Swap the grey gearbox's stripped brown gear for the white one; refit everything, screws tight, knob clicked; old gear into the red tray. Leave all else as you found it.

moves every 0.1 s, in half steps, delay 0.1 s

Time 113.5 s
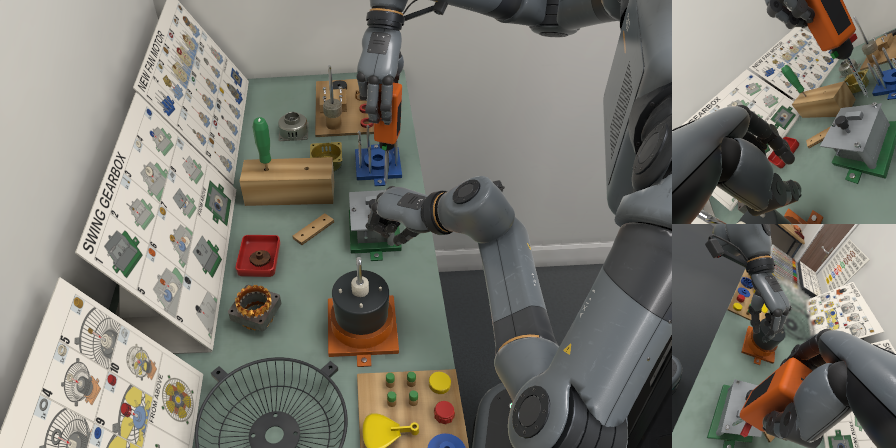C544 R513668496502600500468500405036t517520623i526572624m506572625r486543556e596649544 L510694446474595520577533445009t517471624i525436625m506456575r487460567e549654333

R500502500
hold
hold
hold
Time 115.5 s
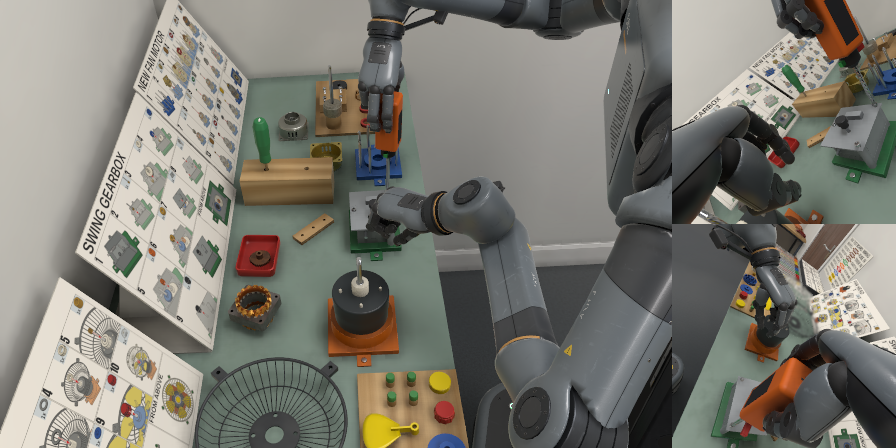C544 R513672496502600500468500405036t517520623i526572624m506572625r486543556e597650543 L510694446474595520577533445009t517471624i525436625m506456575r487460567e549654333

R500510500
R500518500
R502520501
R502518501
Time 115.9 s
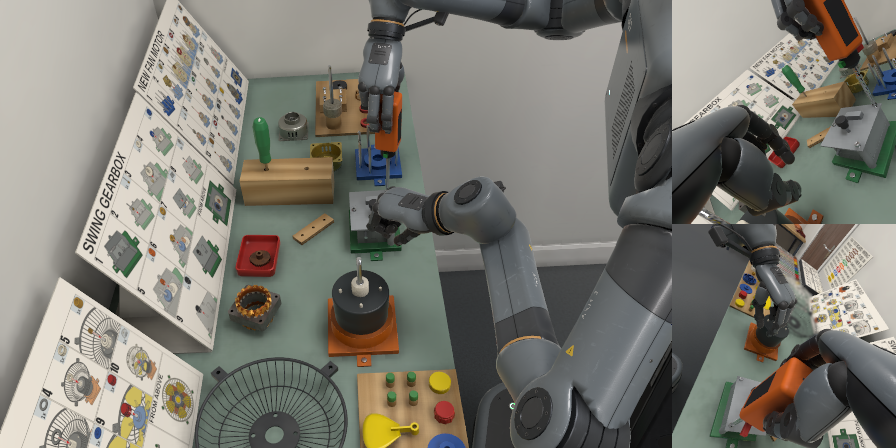C544 R513672496501600500468500405036t517520623i526572624m506572624r486543556e597650543 L511694446474594520577533445009t517471624i525436625m506456575r487460567e549653333

hold
hold
R500518503
Rt505534489i499484496m500484494
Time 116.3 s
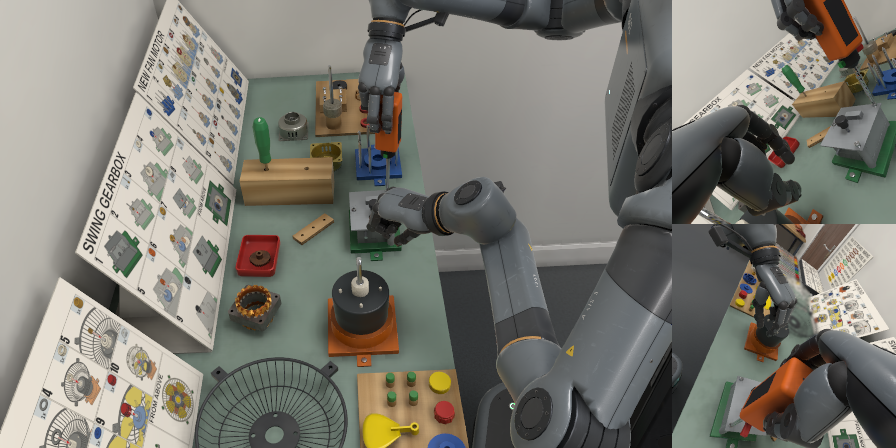C544 R513672496501600500468500405036t517520623i526572624m506572624r486543556e597650543 L510694446474594520577533445009t517471624i525436625m506456575r487460567e549654333

hold
hold
hold
hold
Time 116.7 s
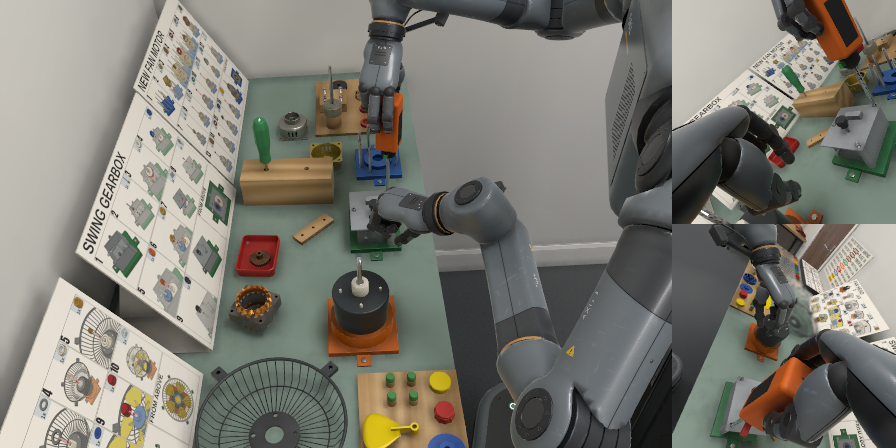C544 R513672496501600500468500405036t518520623i526572624m506572624r486543556e597650543 L511694446474594520577533445009t517471624i525436625m506456575r487460567e549654333

hold
hold
hold
hold
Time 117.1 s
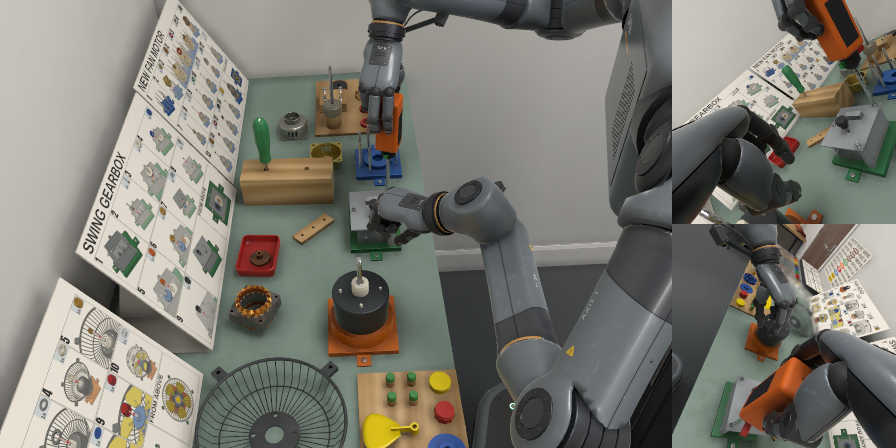C544 R513673496501600500468500405036t518520623i526572624m506572624r486543556e597650543 L510694446474594520577533445009t517471624i525436625m506456575r487460567e549654333

hold
hold
R500516503
hold
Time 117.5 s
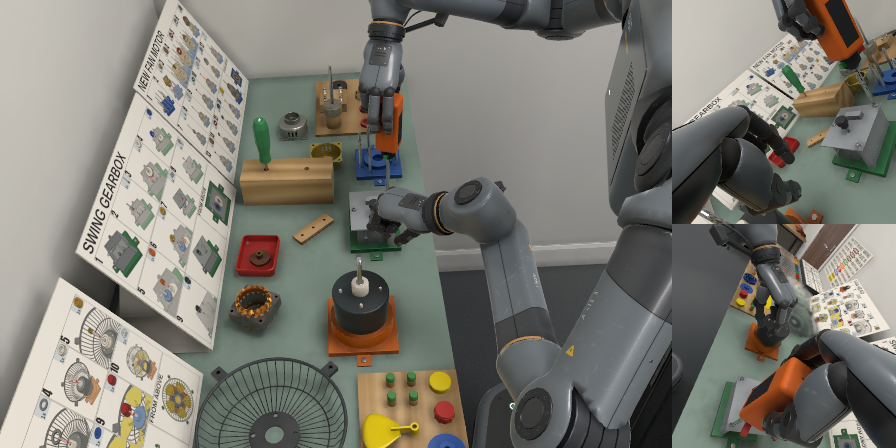C544 R513673496501600500468500405036t518520623i526572624m506572624r486543556e597650543 L510694446474594520577533445009t517471624i525436625m506456575r487460567e549654333

hold
hold
hold
R500516500
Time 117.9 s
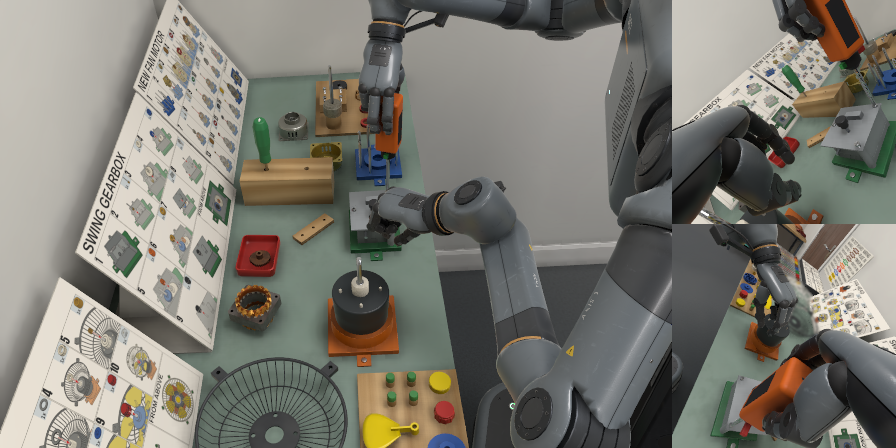C544 R513673496501600500468500405036t518520623i526572624m506572624r486543556e597650543 L510694446474594520577533445009t517471624i525436625m506456575r487460567e549654333

hold
hold
R500516503
hold
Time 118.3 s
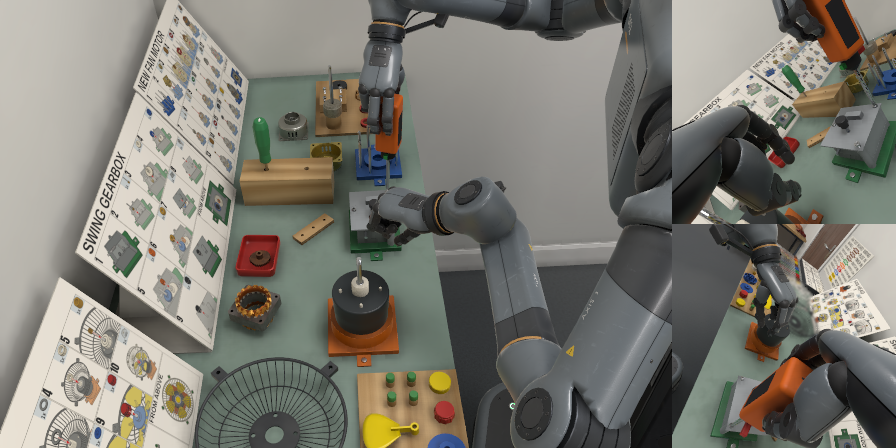C544 R513673496501600500468500405036t518520623i526572624m506572624r486543556e597650543 L510694446474594520577533445009t517471624i525436625m506456575r487460567e549654333

hold
hold
hold
hold
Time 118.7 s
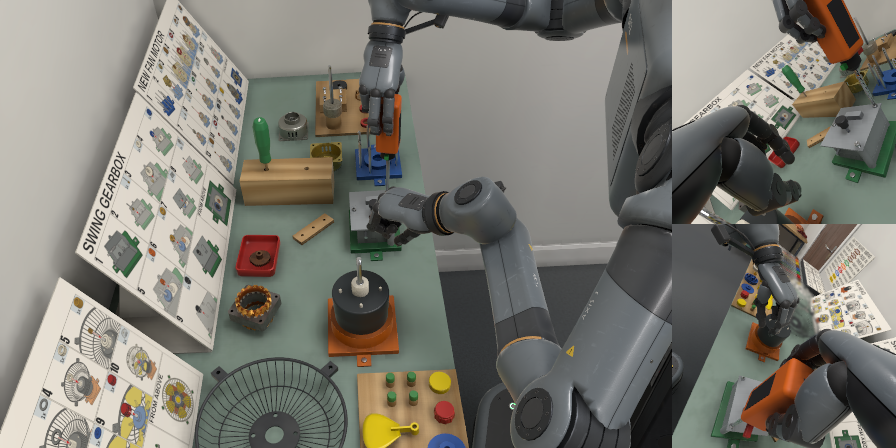C544 R513673495501600500469500405036t512520623i526571624m506574624r486543556e597650543 L511694446474594520577533445009t517471624i525436625m506456575r487460567e549654332

Rt511533489m500481494
hold
R498514506t514534489
hold
hold
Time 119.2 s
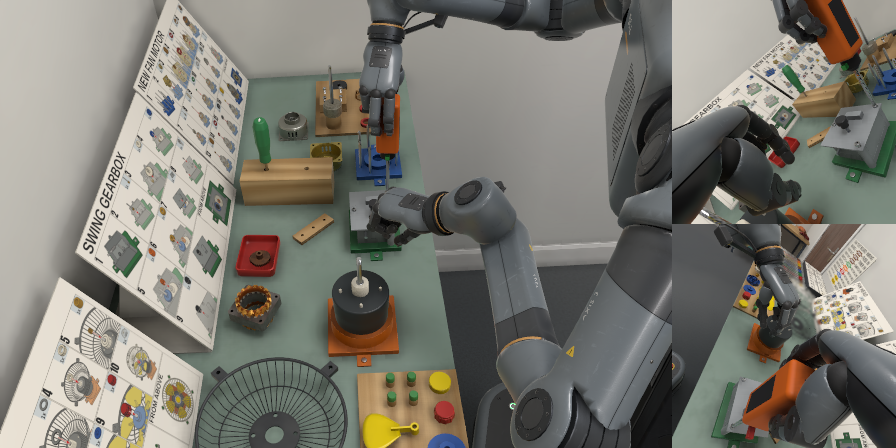C544 R513673495501600500470500404036t511520623i526571624m506574624r486543556e597650543 L510694446474594520577533445009t517471624i525436625m506456575r487460567e549654332

R499508504500490500500t515534489
R500498503500478500500
R500482503501484498500
R502466497
